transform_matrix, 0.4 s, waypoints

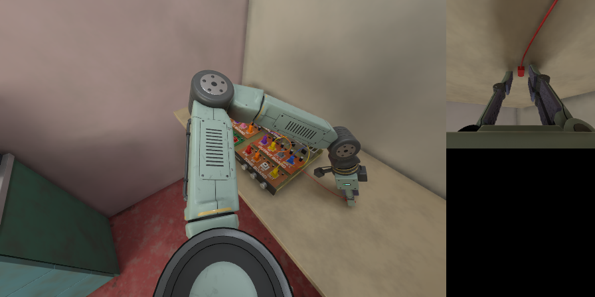R 480 -433 29, -22 -49 -84, 92 -40 0, 30. Base. Camera 234 0 547, 67 0 -75, 0 -100 0
matrix: 0.338 0.915 -0.219 0.480 0.770 -0.403 -0.495 -0.433 -0.541 -0.001 -0.841 0.029; gripper: 0.030
base: 0.000 0.000 0.000

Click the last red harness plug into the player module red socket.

matrix: 0.338 0.915 -0.219 0.480 0.769 -0.403 -0.496 -0.432 -0.542 -0.001 -0.841 0.026
